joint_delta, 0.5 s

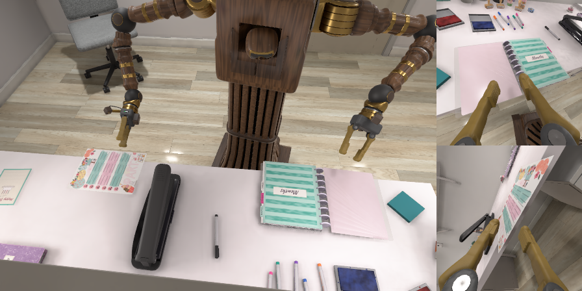R joints 45 75 78 92 90 -46 68, 466 -437 22, 95 23 -18, -14 -20 -97, 38. L joints 105 113 42 136 28 22 67, 354 379 113, 77 -22 -60, 2 -93 37, 38. Torso joints 378. Camera 1020 149 851, -60 -21 -78, -31 95 -2

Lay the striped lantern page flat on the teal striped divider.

R473476511512612461500500 L459418558485559475405500
